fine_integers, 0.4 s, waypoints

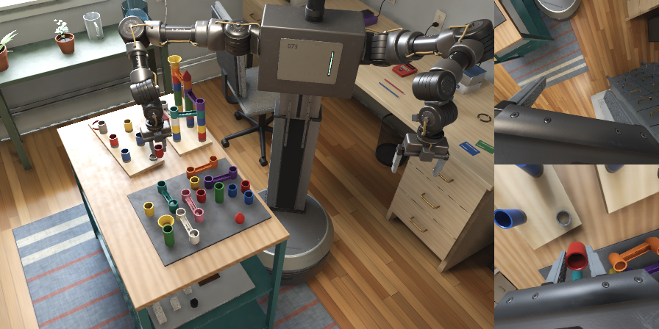R 251 -548 116, 0 0 -100, -47 88 0, 35. L 539 329 420, 1 0 -100, 0 100 0, 110. Base. Camera 1524 -93 1368, -70 -6 -71, -11 99 3
25142,-54822,11563,-7661,30417,39,3481,53864,32879,41963,50,31323,38,11000,0,0,0

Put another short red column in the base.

20929,-59130,7895,-7645,30405,-2,43,53884,32920,41944,50,31320,61,11000,23,-1,-3
